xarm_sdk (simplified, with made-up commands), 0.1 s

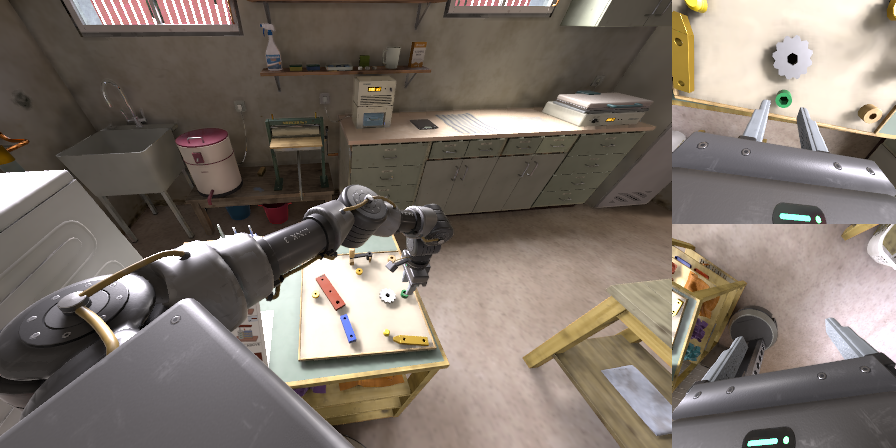R 450 -469 1202, 0 0 -100, 0 -100 0, 110. L 626 108 870, 0 0 -100, 77 63 0, 39. Base. Head 35 41. Camera 119 47 1544, 61 43 -66, 57 -82 0
right.set_servo_cartesian([449.6, -469.2, 1202.1, -180.0, 0.0, 0.0])
right.set_gripper_position(850)
left.set_servo_cartesian([625.9, 108.4, 869.9, 180.0, -0.2, 129.3])
left.set_gripper_position(300)
base.move(0.0, 0.0, 0.0)
head.move(35.0, 41.5)

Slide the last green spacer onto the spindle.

right.set_servo_cartesian([449.6, -468.3, 1202.4, -180.0, 0.0, 0.0])
left.set_servo_cartesian([626.8, 106.5, 867.4, 179.8, 0.0, 129.3])
base.move(-0.1, 0.0, 0.0)
